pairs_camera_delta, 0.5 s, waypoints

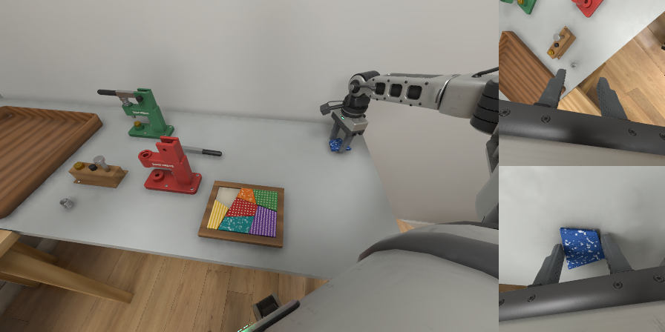R 311 -83 676, 0 66 75, -21 -73 65, 54. L -338 -42 232, -14 35 93, 34 89 -29, 46. Base. Head -26 49. Camera 477, 0 -66 -75

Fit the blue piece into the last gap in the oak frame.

R: position x=-60 y=+3 z=-53 rotation rx=+11.6 ry=-4.0 rz=-8.0 grip=-10 | L: position x=+0 y=+0 z=+0 | base forward=+0 left=+0 turn_left=+0.0
